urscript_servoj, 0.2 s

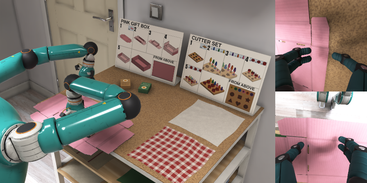R joints 122 62 -79 128 100 -83 -5, 381 -92 38, -2 0 -100, -15 99 1, 93, tips 0 -56 146, 12 54 147, -12 55 147. L joints 117 38 -73 50 -79 105 39, 604 119 37, -29 0 -96, 96 0 -29, 49, tips 0 35 133, 12 -31 131, -12 -31 131. Torso joints 340. Base. Camera -267 -972 897, 65 54 -53, 64 -77 0
servoj([2.1248, 1.0774, -1.3851, 2.2401, 1.7415, -1.4558, -0.0925]) # right
rq_move(67) # right
set_thumb([0.000, -0.056, 0.146]) # right
set_index([0.012, 0.054, 0.147]) # right
set_middle([-0.012, 0.055, 0.147]) # right
servoj([2.0473, 0.6670, -1.2817, 0.8669, -1.3838, 1.8401, 0.6805]) # left
rq_move(155) # left
set_thumb([0.000, 0.035, 0.133]) # left
set_index([0.012, -0.031, 0.131]) # left
set_middle([-0.012, -0.031, 0.131]) # left
set_torso([0.340])
set_base([0.000, 0.000, 0.0000])

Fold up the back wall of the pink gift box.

servoj([2.1348, 1.0394, -1.3868, 2.2319, 1.7406, -1.4526, 0.0171]) # right
rq_move(76) # right
set_thumb([0.000, -0.055, 0.146]) # right
set_index([0.012, 0.053, 0.147]) # right
set_middle([-0.012, 0.053, 0.147]) # right
servoj([2.0501, 0.6447, -1.2829, 0.8461, -1.3845, 1.8371, 0.6824]) # left
rq_move(165) # left
set_thumb([0.000, 0.031, 0.130]) # left
set_index([0.012, -0.030, 0.131]) # left
set_middle([-0.012, -0.030, 0.131]) # left
